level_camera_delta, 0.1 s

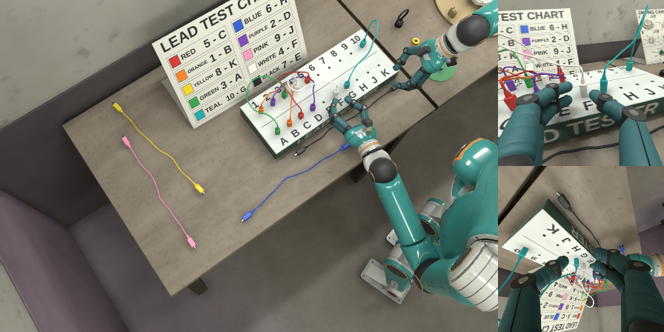R 412 1211 672, -50 87 -3, 6 0 -100, 36, tips 0 -27 145, 12 26 146, -12 26 147. L 259 1271 616, -39 12 91, 92 13 38, 25, tips 0 21 146, 12 -21 146, -12 -21 147. Base. Camera 1351, 0 95 32, 100 0 0

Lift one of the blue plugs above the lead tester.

R500500500500500500501t500500500i500500500m500500500 L501487467491506502501t500500500i500500500m500500500 B500500500
